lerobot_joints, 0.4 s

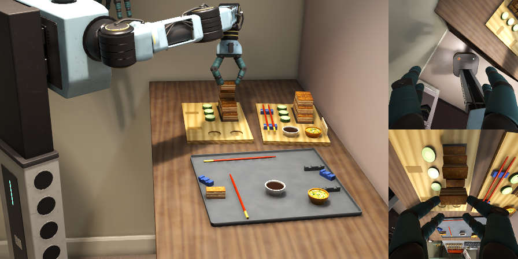R joints 94 9 -105 49 98 -102 75, 553 -142 141, -22 -27 -94, 80 -59 -1, 45, tips 19 -30 131, 19 31 131, -19 26 131, -19 -25 131. L joints 149 59 -118 122 -54 97 -32, 349 220 335, 0 0 -100, 0 -100 0, 112, tips 19 66 131, 19 -66 131, -19 -66 131, -19 66 131. Torso joints 733. Base. Camera -676 -1403 789, 59 69 -43, 76 -65 2
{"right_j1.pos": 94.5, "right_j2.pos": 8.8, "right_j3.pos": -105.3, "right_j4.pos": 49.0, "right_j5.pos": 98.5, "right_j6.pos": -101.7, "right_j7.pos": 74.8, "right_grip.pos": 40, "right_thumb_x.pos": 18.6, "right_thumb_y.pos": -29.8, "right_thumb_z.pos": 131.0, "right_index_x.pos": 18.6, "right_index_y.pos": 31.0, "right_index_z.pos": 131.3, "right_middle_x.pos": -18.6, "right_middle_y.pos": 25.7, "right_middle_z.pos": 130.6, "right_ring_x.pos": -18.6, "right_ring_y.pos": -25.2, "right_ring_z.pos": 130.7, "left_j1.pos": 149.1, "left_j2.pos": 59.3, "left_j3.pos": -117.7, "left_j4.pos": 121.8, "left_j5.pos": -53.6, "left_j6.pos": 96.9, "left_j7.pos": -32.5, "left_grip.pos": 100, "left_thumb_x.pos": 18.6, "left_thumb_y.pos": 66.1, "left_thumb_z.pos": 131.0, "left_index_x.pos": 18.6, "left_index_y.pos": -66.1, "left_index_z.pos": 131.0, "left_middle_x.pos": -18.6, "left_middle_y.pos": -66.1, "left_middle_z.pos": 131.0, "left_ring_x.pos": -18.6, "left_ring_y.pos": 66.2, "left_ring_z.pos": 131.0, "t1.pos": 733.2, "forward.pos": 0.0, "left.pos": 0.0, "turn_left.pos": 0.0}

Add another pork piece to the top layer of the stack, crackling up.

{"right_j1.pos": 93.8, "right_j2.pos": 6.5, "right_j3.pos": -105.4, "right_j4.pos": 45.5, "right_j5.pos": 97.6, "right_j6.pos": -101.2, "right_j7.pos": 73.0, "right_grip.pos": 26, "right_thumb_x.pos": 18.6, "right_thumb_y.pos": -25.2, "right_thumb_z.pos": 130.1, "right_index_x.pos": 18.6, "right_index_y.pos": 23.6, "right_index_z.pos": 130.2, "right_middle_x.pos": -18.6, "right_middle_y.pos": 23.6, "right_middle_z.pos": 130.1, "right_ring_x.pos": -18.6, "right_ring_y.pos": -23.4, "right_ring_z.pos": 130.2, "left_j1.pos": 149.1, "left_j2.pos": 59.3, "left_j3.pos": -117.8, "left_j4.pos": 121.7, "left_j5.pos": -53.6, "left_j6.pos": 96.9, "left_j7.pos": -32.5, "left_grip.pos": 100, "left_thumb_x.pos": 18.6, "left_thumb_y.pos": 66.1, "left_thumb_z.pos": 131.0, "left_index_x.pos": 18.6, "left_index_y.pos": -66.1, "left_index_z.pos": 131.0, "left_middle_x.pos": -18.6, "left_middle_y.pos": -66.1, "left_middle_z.pos": 131.0, "left_ring_x.pos": -18.6, "left_ring_y.pos": 66.2, "left_ring_z.pos": 131.0, "t1.pos": 733.2, "forward.pos": 0.0, "left.pos": 0.0, "turn_left.pos": 0.0}
